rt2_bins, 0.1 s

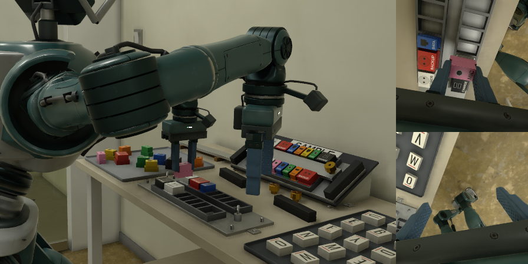R 370 -345 212, 0 0 -100, -52 -86 0, 110. L 352 141 100, -1 2 -100, -95 -32 0, 36. Base. Camera 79 -1062 435, 24 95 -19, 97 -24 3

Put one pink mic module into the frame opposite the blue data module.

0 128 128 128 128 128 128 0 127 126 122 128 128 128 195 128 128 128
